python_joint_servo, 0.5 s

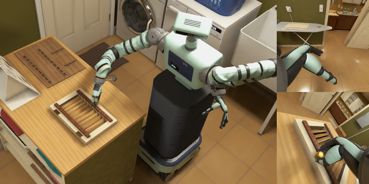R joints 42 45 -17 108 -161 97 165, 551 -213 60, 0 0 -100, 90 43 0, 18, tips 13 23 105, 20 54 106, 6 54 105. L joints 50 143 -12 136 -110 98 -45, 371 398 355, 72 2 -69, 26 -93 25, 81, tips 13 10 103, 18 -89 104, 3 -89 105. Torso joints 199. Base. Camera 1316 741 1505, -51 -44 -74, -72 68 10
right.servo_j([0.735, 0.784, -0.305, 1.881, -2.815, 1.690, 2.876])
right.gripper.move(0.018)
right.move_thumb(0.013, 0.023, 0.105)
right.move_index(0.020, 0.054, 0.106)
right.move_middle(0.006, 0.054, 0.105)
left.servo_j([0.865, 2.488, -0.211, 2.368, -1.924, 1.717, -0.783])
left.gripper.move(0.081)
left.move_thumb(0.013, 0.010, 0.103)
left.move_index(0.018, -0.089, 0.104)
left.move_middle(0.003, -0.089, 0.105)
torso.move(0.199)
base.move(0.000, 0.000, 0.000)

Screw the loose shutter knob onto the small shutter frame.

right.servo_j([0.742, 0.789, -0.297, 1.843, -2.721, 1.664, 2.763])
right.gripper.move(0.020)
right.move_thumb(0.013, 0.022, 0.105)
right.move_index(0.020, 0.055, 0.106)
right.move_middle(0.006, 0.055, 0.105)
left.servo_j([0.864, 2.487, -0.211, 2.368, -1.924, 1.717, -0.783])
base.move(0.000, 0.000, 0.001)
